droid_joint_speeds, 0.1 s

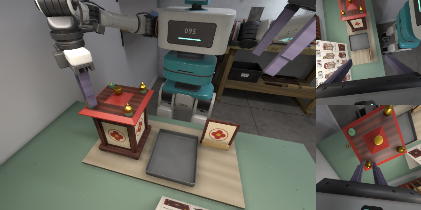R joints 105 30 -91 66 -81 102 -115, 566 -218 273, 0 -1 -100, 48 88 -1, 33. L joints 131 60 -94 99 -51 103 -36, 386 245 409, 3 -31 -95, -100 -8 0, 128. Torso joints 371. Base. Camera 840 122 552, -73 -28 -62, -37 93 1

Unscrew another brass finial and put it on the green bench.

[0.01, 0.02, -0.04, 0.00, 0.05, -0.04, 2.20, 0.74, 0.00, -0.01, 0.00, 0.00, 0.00, 0.00, 0.00, 0.00, 0.000, 0.000, 0.000, 0.00]
